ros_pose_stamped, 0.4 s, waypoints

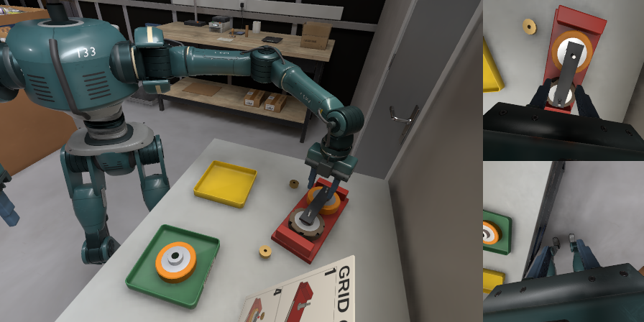R 454 -88 206, 0 -1 -100, 0 -100 1, 51. L 432 612 122, -2 0 -100, 78 62 -1, 46. Base. Camera 837 263 583, -76 22 -61, 25 97 4
right_pose: {position: {x: 0.4538, y: -0.0881, z: 0.2060}, orientation: {x: 1.000, y: 0.000, z: 0.002, w: 0.003}}
right_gripper: {position: 0.0505}
left_pose: {position: {x: 0.4317, y: 0.6122, z: 0.1223}, orientation: {x: -0.434, y: -0.901, z: 0.003, w: 0.007}}
left_gripper: {position: 0.0463}
base: {forward: 0.0000, left: 0.0000, turn_left: 0.000}

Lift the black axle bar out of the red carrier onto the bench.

right_pose: {position: {x: 0.4533, y: -0.0878, z: 0.2065}, orientation: {x: 1.000, y: 0.000, z: 0.002, w: 0.003}}
left_pose: {position: {x: 0.4390, y: 0.6129, z: 0.1155}, orientation: {x: -0.441, y: -0.897, z: 0.000, w: 0.006}}
base: {forward: 0.0000, left: -0.0001, turn_left: 0.000}
